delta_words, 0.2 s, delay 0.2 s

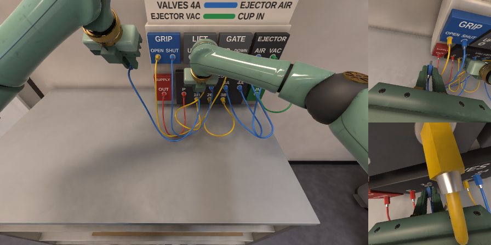R 55 346 523, 0 83 56, 100 0 0, 13. L -153 198 425, 5 82 57, 100 0 -9, 14. Base. Head 0 46. Camera 1287, 0 72 69, 100 0 0

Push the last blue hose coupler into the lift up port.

R away 10 tipaway 0 close 13 L away 1 tipaway 0 close 14 B500500500 E500500
